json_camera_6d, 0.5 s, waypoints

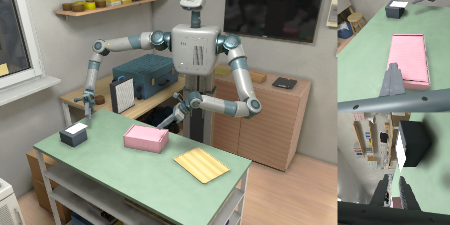R -515 23 1870, 19 59 -78, 12 78 62, 29. L -48 81 1646, -73 57 39, 10 -47 88, 0. Base. Camera 1000, -2 -88 -47
{"right": {"position": [-0.515, 0.023, 1.870], "rotation": [-0.974, 0.214, -0.076, 0.122, 0.775, 0.619], "gripper": 0.029}, "left": {"position": [-0.048, 0.081, 1.646], "rotation": [-0.681, -0.675, -0.283, 0.100, -0.469, 0.878], "gripper": 0.000}, "base": [0.000, 0.000, 0.000]}

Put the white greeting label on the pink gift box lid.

{"right": {"position": [-0.538, 0.064, 1.852], "rotation": [-0.970, 0.229, -0.078, 0.134, 0.776, 0.616], "gripper": 0.029}, "left": {"position": [-0.048, 0.081, 1.646], "rotation": [-0.681, -0.675, -0.283, 0.100, -0.469, 0.878], "gripper": 0.000}, "base": [0.000, 0.000, 0.000]}
